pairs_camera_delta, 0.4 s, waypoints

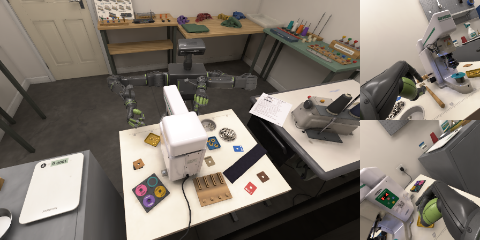R -188 21 853, 83 54 -11, -49 63 -61, 0, tips 21 44 80, 17 48 125, 6 44 74, -10 40 66, -22 39 60. L 90 -61 945, -26 96 -3, -12 0 99, 4, tips 15 -33 124, 16 -61 126, 6 -44 74, -10 -40 66, -22 -39 60. Base. Camera 1515, 4 -68 -73

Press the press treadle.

R: position x=-68 y=-27 z=+116 rotation rx=+3.1 ry=-15.6 rz=-5.8 thumb thumb_x=+0 thumb_y=+0 thumb_z=+0 index index_x=+0 index_y=+0 index_z=+0 middle middle_x=+0 middle_y=+0 middle_z=+1 ring ring_x=+0 ring_y=+0 ring_z=+0 little little_x=+0 little_y=+0 little_z=+0 | L: position x=+0 y=-1 z=+0 grip=-1 thumb thumb_x=+0 thumb_y=+0 thumb_z=+0 index index_x=+0 index_y=+0 index_z=+0 middle middle_x=+0 middle_y=+0 middle_z=+0 ring ring_x=+0 ring_y=+0 ring_z=-1 little little_x=+1 little_y=+0 little_z=+0 | base forward=+0 left=+0 turn_left=+0.0
